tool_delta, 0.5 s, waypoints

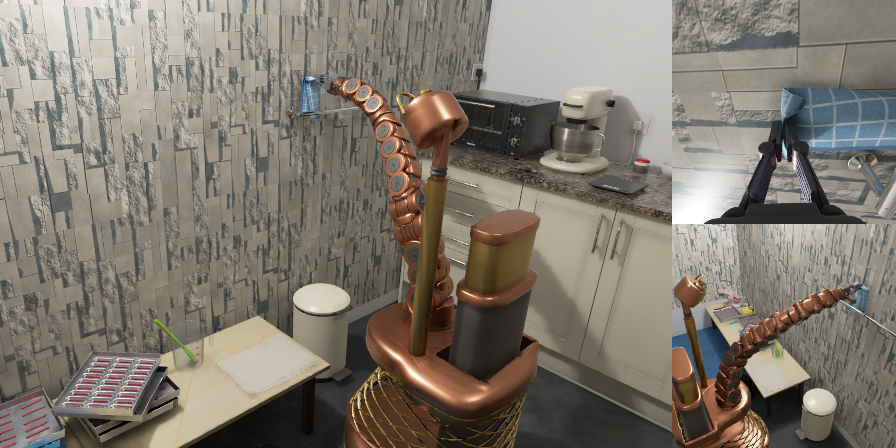R -63 241 2161, -69 -10 72, -7 99 7, 4. Camera 1196, 2 37 93, 100 -5 0

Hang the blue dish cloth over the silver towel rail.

R499564432473499500496
